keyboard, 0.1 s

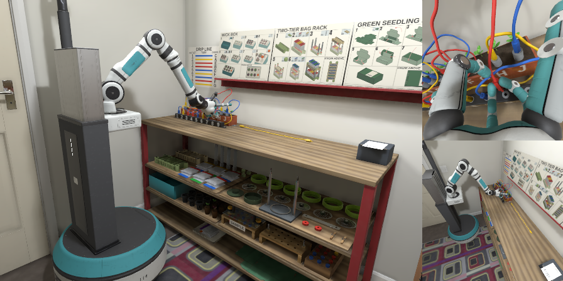R 39 297 1814, 51 38 77, -9 92 -39, 23, tips 0 -18 132, 113 -37 129, 13 15 133, -13 15 133, -113 -37 129. Base. Camera 1173, 1 27 96, 100 -2 0

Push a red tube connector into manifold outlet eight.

> x15
